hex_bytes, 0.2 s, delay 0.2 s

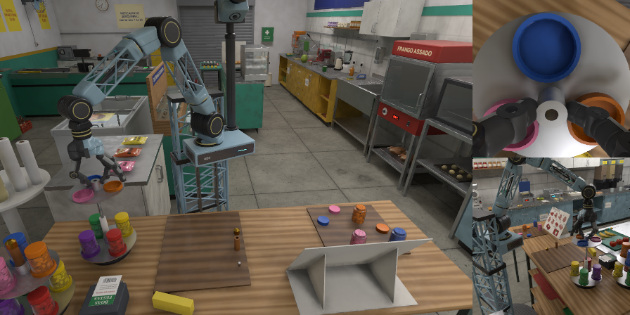R -534 543 898, 0 100 0, 87 0 49, 23, tips 0 -24 175, 30 95 176, 0 22 178, -30 94 176. Base. Camera 899, 0 45 89, 100 0 0

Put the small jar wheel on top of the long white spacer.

7FB7FD802800800800F26800800800800800800800800800800800800800800800
